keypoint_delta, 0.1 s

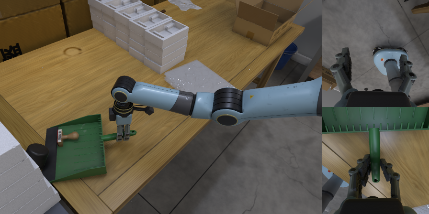R -75 740 568, -5 100 -1, -24 0 97, 22. L 78 726 -110, 0 100 0, -7 0 100, 104. Camera 1545, 7 71 70, 100 -10 0

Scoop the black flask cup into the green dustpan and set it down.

R481500493486499517494499475 L498501496501501501502501501
